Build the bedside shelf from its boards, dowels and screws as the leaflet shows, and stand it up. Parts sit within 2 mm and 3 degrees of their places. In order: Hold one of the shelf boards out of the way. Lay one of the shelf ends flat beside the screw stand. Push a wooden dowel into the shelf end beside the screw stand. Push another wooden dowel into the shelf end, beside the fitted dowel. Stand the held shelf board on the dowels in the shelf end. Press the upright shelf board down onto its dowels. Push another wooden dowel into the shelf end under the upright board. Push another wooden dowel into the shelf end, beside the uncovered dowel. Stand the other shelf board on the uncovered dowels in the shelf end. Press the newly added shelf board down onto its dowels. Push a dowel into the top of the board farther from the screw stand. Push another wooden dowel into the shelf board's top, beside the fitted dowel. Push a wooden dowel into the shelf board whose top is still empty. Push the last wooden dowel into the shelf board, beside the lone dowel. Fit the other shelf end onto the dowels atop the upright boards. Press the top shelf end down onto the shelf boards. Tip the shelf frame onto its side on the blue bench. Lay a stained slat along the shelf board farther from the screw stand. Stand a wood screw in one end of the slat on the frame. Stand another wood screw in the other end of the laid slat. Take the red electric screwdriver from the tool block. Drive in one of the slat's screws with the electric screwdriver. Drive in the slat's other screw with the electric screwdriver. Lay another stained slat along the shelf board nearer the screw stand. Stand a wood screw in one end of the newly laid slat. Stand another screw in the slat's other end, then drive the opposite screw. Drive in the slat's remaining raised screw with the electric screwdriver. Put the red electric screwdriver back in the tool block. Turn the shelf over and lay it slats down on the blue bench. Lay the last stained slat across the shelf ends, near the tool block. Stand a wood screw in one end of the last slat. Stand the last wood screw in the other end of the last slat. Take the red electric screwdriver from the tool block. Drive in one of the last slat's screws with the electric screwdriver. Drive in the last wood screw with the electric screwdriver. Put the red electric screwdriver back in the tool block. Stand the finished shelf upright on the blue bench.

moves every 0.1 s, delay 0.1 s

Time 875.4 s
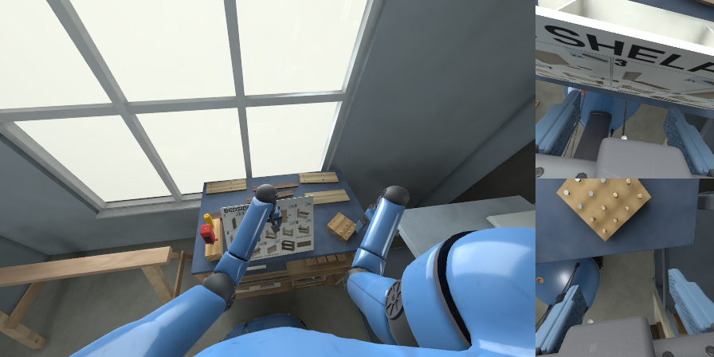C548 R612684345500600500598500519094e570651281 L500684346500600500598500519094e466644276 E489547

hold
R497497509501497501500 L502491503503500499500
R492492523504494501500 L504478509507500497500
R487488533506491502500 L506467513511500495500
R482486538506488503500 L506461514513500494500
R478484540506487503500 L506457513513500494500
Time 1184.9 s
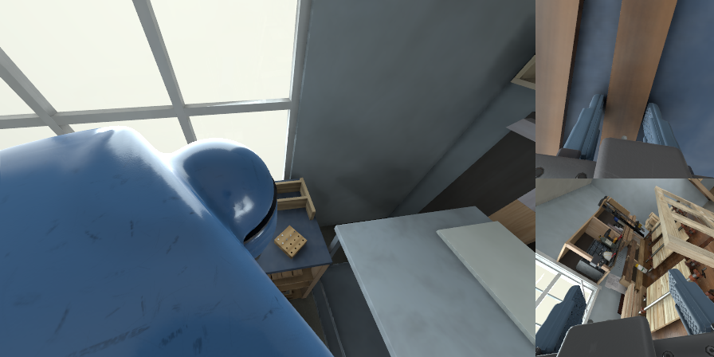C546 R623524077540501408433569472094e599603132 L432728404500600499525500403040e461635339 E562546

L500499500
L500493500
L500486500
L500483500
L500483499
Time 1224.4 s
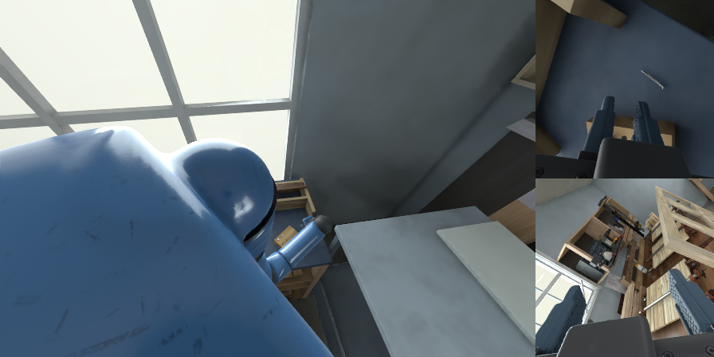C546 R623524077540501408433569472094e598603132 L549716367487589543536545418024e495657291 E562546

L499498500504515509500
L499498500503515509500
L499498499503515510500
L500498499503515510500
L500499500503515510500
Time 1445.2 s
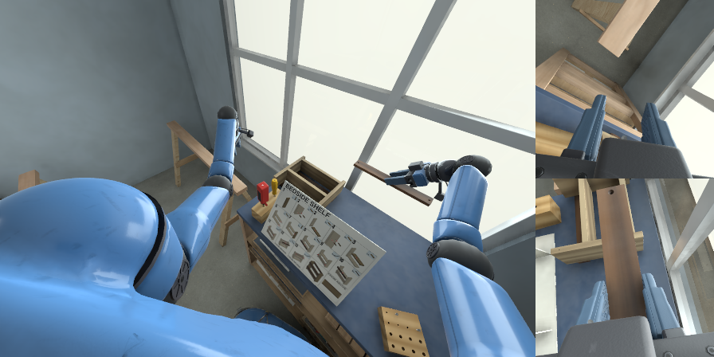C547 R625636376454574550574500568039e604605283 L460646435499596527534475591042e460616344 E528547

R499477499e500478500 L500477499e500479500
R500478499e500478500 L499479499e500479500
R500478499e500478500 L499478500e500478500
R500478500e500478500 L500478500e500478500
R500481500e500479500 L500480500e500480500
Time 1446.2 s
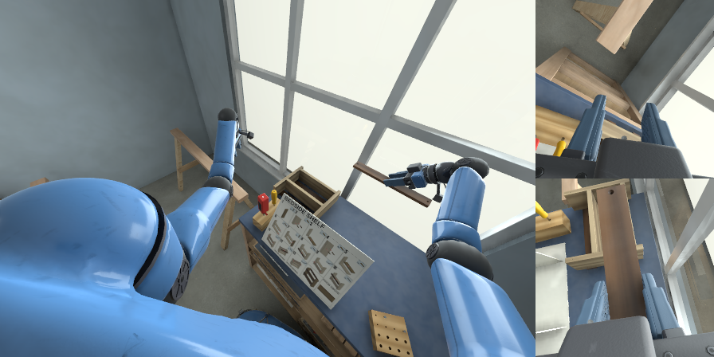C547 R625638376454574550574500568039e604604283 L460648435499596527534475591042e460616343 E528547

R500499500
hold
hold
hold
B501503500
B504510500
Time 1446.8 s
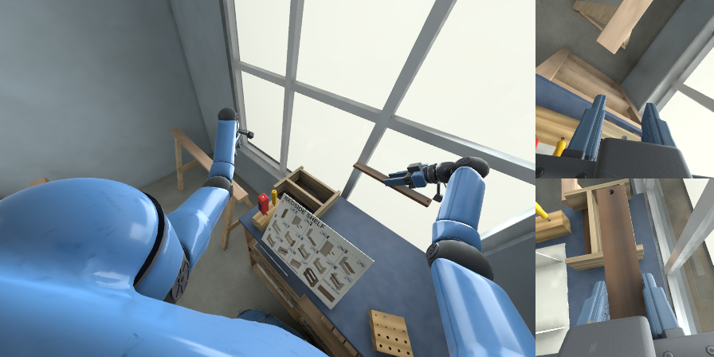C547 R625637376454574550574500568039e604604283 L460647435499596527534475591042e460615343 E528547

B508520500
B511529500
B514537500
B516544500
B519551500
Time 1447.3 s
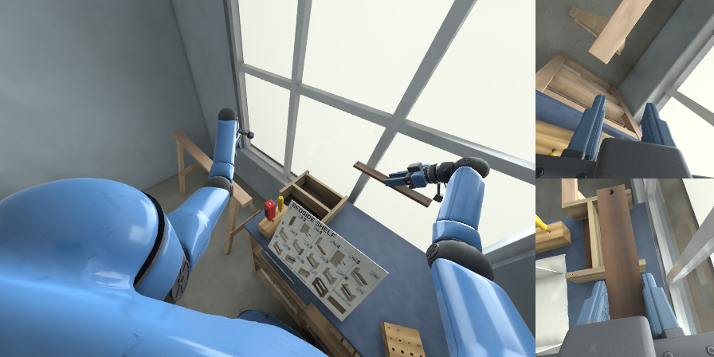C547 R625637376454574550574500568039e605604282 L460647436499596527534475591042e461615342 E528547

B520556500
B522559499
B523561499
B523562500
B523562500
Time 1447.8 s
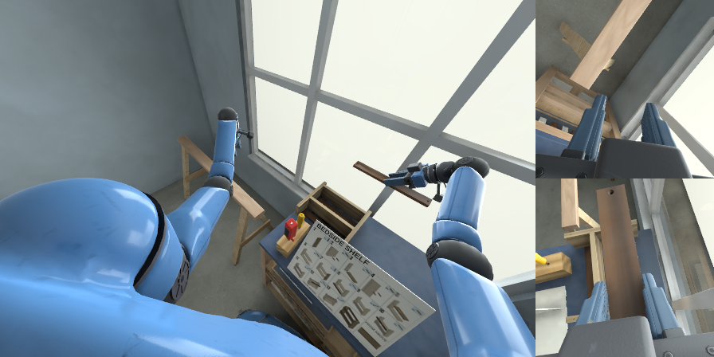C547 R625637376454574550574500568039e607604281 L460647436499596527534475591042e462615341 E528547

B522560500
B521556500
B519551500
B517546499
B514539499
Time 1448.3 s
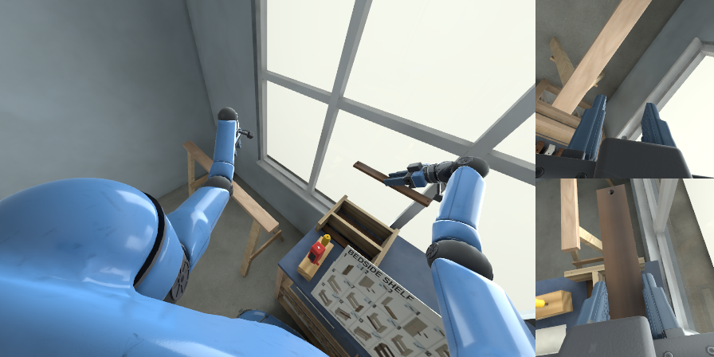C547 R625637375455574549574500568039e607604280 L460648435499596527534475591042e462615340 E528547

L502497497 B512530500
B509521500
B505513500
hold
hold
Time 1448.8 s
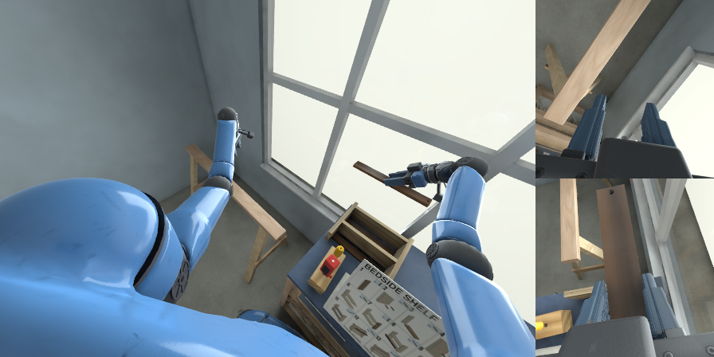C548 R625637375455574549574500568039e605604282 L460648435499596527534475591042e460615342 E528547

R501500497497504501500 B500500500
R499502499493508501500
R496503502491511501500
R495502503490513501500
R497502502489513501500
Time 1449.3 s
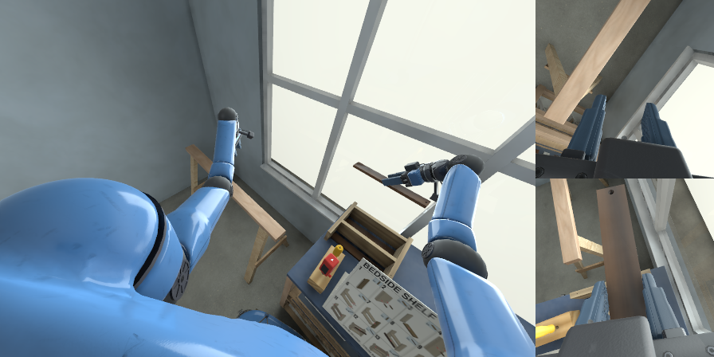C547 R624638376460578547582508556039e603605284 L460647435499596527534475591042e459615344 E528547

R498502501490514502500
R500501499491515502500
R501500498491515501500
R500500499491515501500
R498500501491516501500
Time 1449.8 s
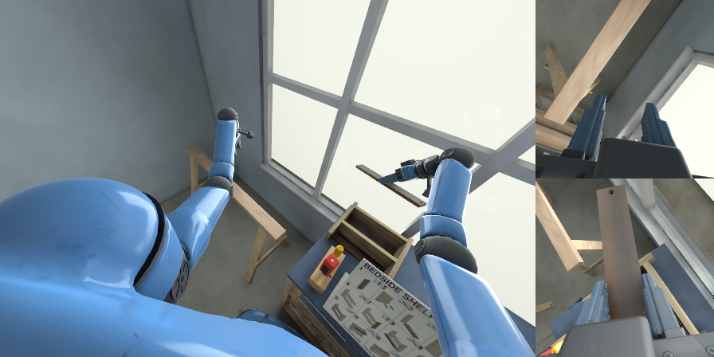C547 R624639377470586541594519528039e599605286 L460647435499596527534475591042e459615344 E528547

R499500502491516501500
R499500501492516500500
R499500500493516500500
R500500499493516501500
R501500498493516501500
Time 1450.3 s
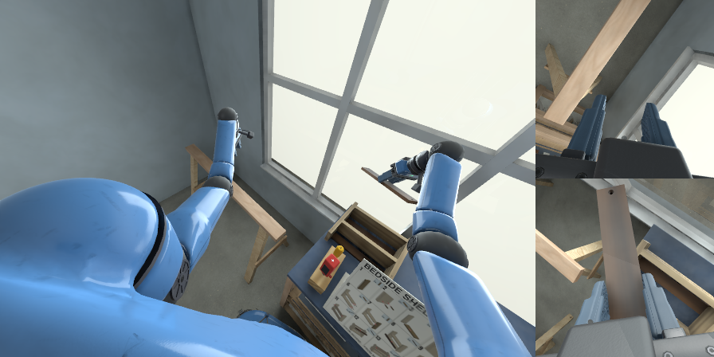C547 R624640377481592535597522495039e596604288 L460648435499596527534475591042e460615343 E528547

R501500498494517500500
R500500499494517500500
R499501499494517500500
R499502498494517499500
R499502498495517499500
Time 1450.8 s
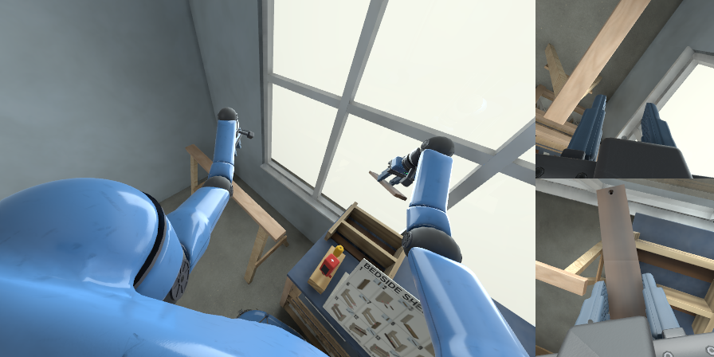C547 R624641376492596527588519457039e593603291 L460647435499596527534475591042e460615343 E528547

R500502497495517499500
R500503496495517499500
R499504496495517499500
R498505496496516499500
R499502498498510499500
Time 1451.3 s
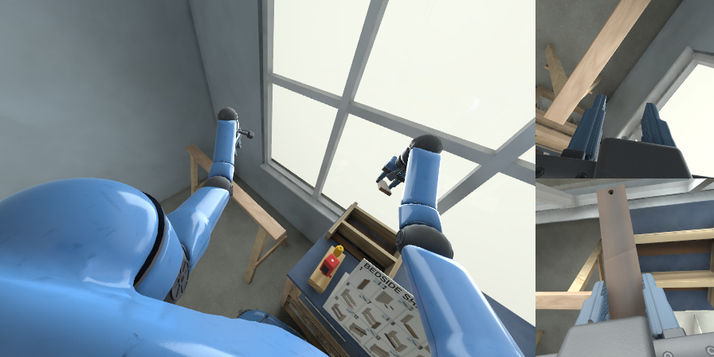C547 R623643375501598520572513432039e590603292 L460647435499596527534475591042e460615343 E528547

R500500499499503500500
hold
R500499499
R499500499500501500500
R499502497498507499500
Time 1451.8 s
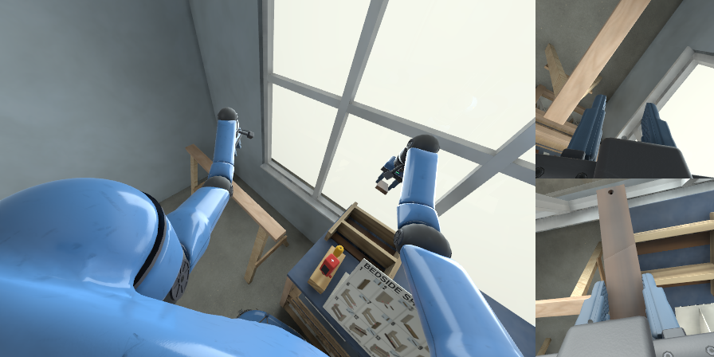C547 R623644375503598518567512427039e589603293 L460647435499596527534475591042e460615343 E528547

R498505495496514498500
R497507495496517498500
R497508494496518498500
R498509493496518497500
R497510492496517497500
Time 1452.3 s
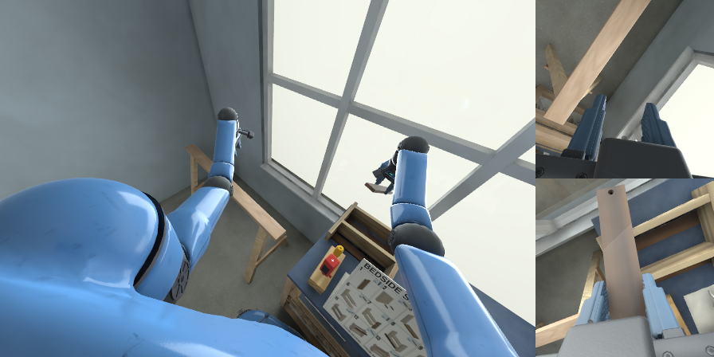C547 R622647372510599510544504410039e587604293 L460647435499596527534475591042e460615343 E528547

R496511491497517497500
R496512490497517496500
R496513490496517495500
R496514490496517495500
R495515488497517495500
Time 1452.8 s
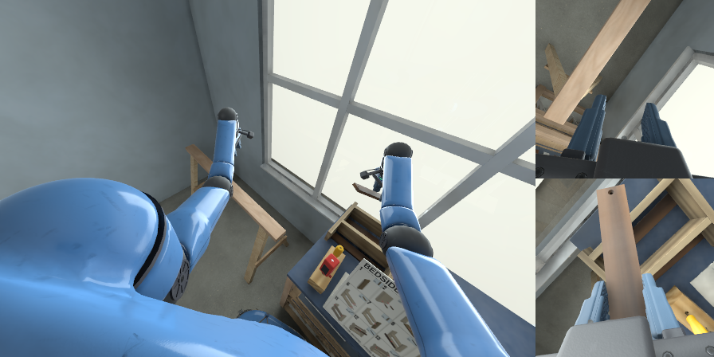C547 R620655367519598498512495401039e583606294 L460647435499596527534475591042e460615343 E528547

R494516486497517495500
R494518485496516494500
R494519484496516494500
R493520482497516493500
R493521481497516492500
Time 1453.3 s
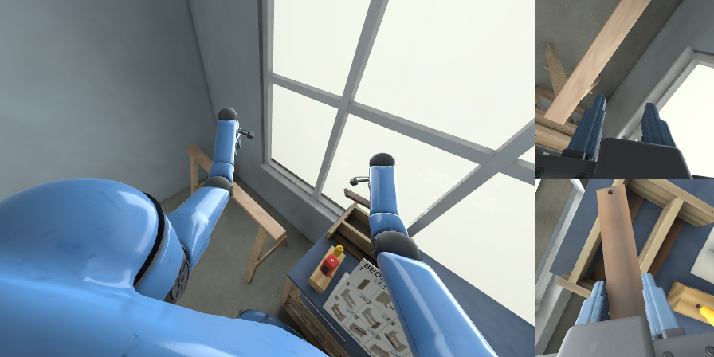C547 R617665359527595484479489403039e578611292 L460647435499596527534475591042e460615343 E528547

R492523480496515492500
R492523478496515491500
R491525476496515491500
R491525474497514490500
R491526472497514489500
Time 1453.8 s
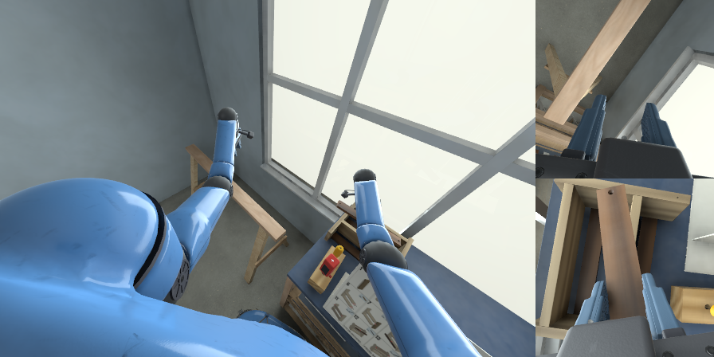C547 R613678347536588468450489414039e573619289 L460647435499596527534475591042e460615343 E528547

R491527470496513489500
R491525470496511489500
R491523470497510490500
R492521473497509491500
R494517477498507492500
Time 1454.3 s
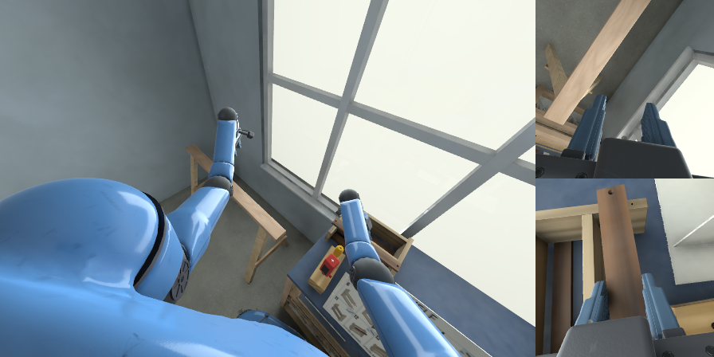C547 R608693330544577454430497429039e568629282 L460647435499596527534475591042e460615343 E528547

R497509487499504495500
hold
R499499500
hold
hold
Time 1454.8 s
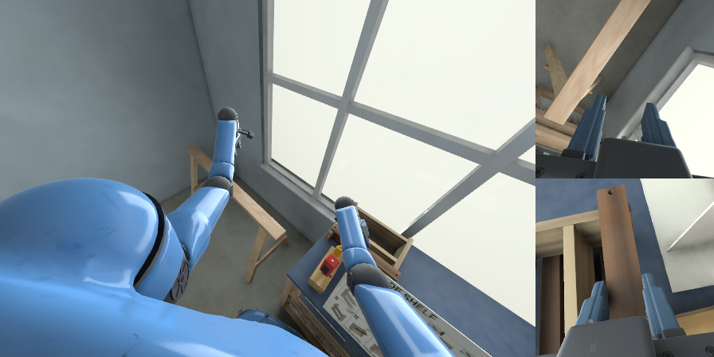C547 R607696326546574450426500432039e566632279 L460647435499596527534475591042e460615343 E528547

R499500502
R498501504500500501500
R498500504
R499500501
hold
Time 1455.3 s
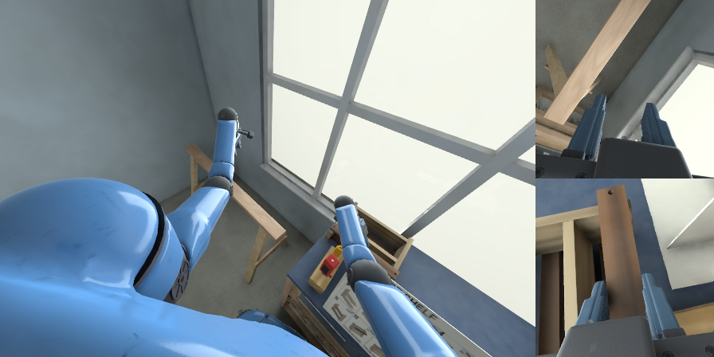C547 R606697327545574450426499432039e566630281 L460647435499596527534475591042e460615343 E528547

hold
R499504500
R499509500
R500508500501499499500
R500505500
R499503500500500500500
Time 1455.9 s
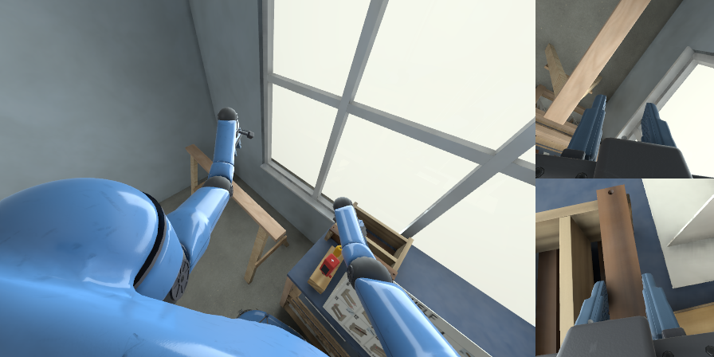C547 R606700327546574451427500432039e566629282 L460647435499596527534475591042e460615343 E528547

hold
hold
hold
E498500
E485500
E461500
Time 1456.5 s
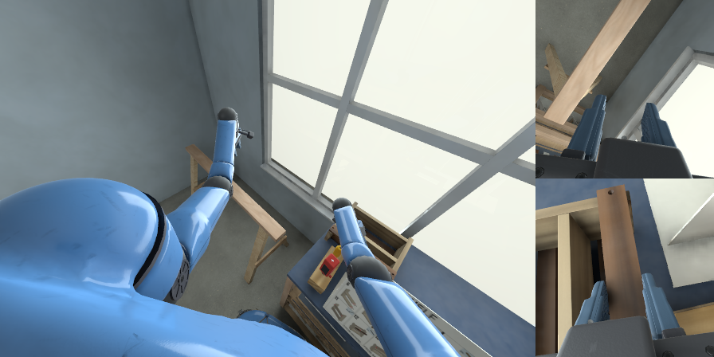C547 R605701328546574451427500432039e566628283 L459647435499596527533475591042e459615343 E527547

E430500
E400500
E374500
E356500
E347500
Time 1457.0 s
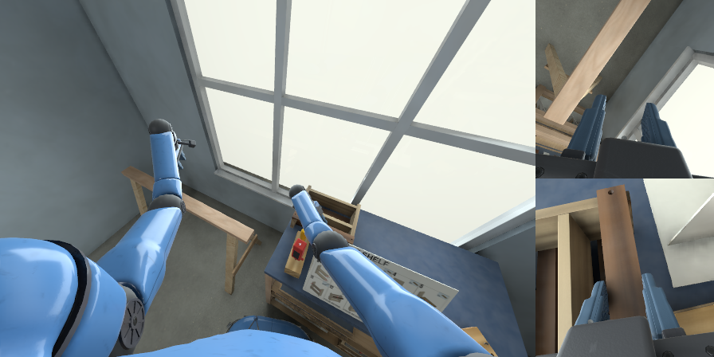C547 R559701360562574473459500409039e540628304 L383647403488596524495475597042e419615318 E504547

E347500
E357501
E375501
E401500
E433500
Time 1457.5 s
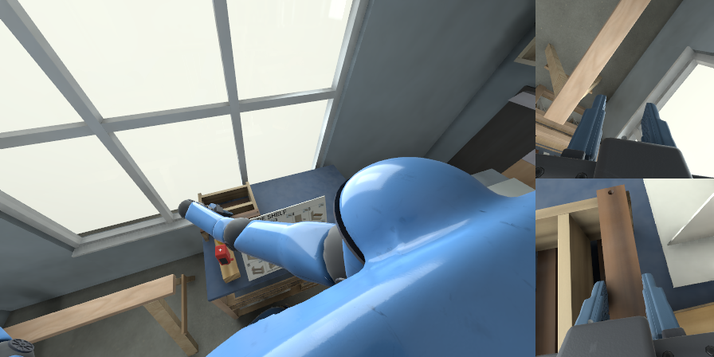C547 R447700362562574526538500407039e475628310 L295647264474596509427475563042e381615231 E458547

hold
hold
hold
hold
hold
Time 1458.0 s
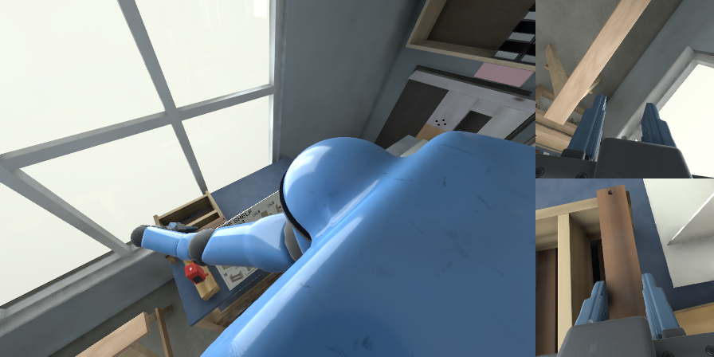C547 R418700346555574539558500419039e457628301 L293647215473596502414475545042e384615204 E445547

hold
hold
R501500500500500500517
hold
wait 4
R500495500
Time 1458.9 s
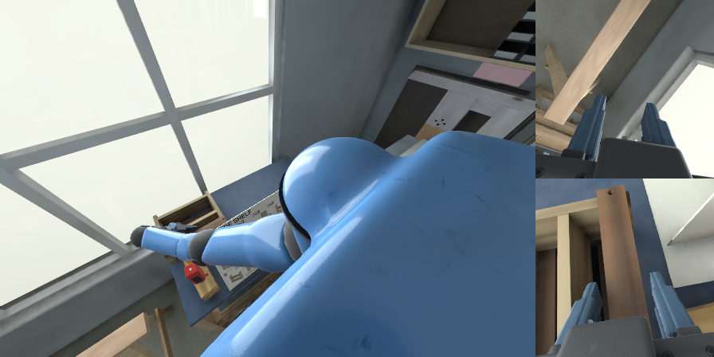C547 R419701346555574539558500419056e458628301 L293647215473596502414475545042e384615204 E445547

R500484500
R503478507499502500462
R509480520499506501500
R515484532498510501500
R520487539497513500500
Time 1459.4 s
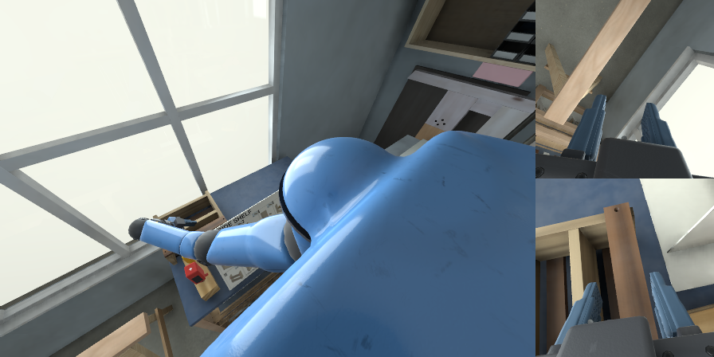C547 R420693351556575536555500416056e461631304 L293647215473596502414475545042e384615204 E445547

R524489543497514501500
R526490543497513502500
R529491541497513502500
R531491539497513502500
R533492538496512503500
